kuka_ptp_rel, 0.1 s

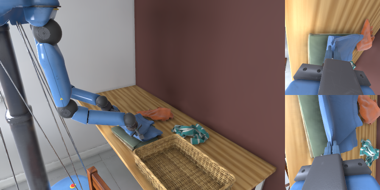R joints 19 -1 80 38 -67 -137, 488 -221 89, 42 46 -79, 83 15 53, 7. L joints -46 3 77 -30 -64 156, 452 -25 86, 53 9 -84, 83 16 54, 8. Torso joints 842. Base. Camera 12 -1162 805, 45 80 -39, 87 -49 0

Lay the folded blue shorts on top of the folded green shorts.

R: PTP_REL {A1 1.03, A2 -0.69, A3 -1.09, A4 1.78, A5 1.41, A6 -2.65}
R: GRIP(4.6)
L: PTP_REL {A1 -1.29, A2 -0.21, A3 -1.25, A4 -1.57, A5 0.61, A6 2.31}
L: GRIP(4.6)
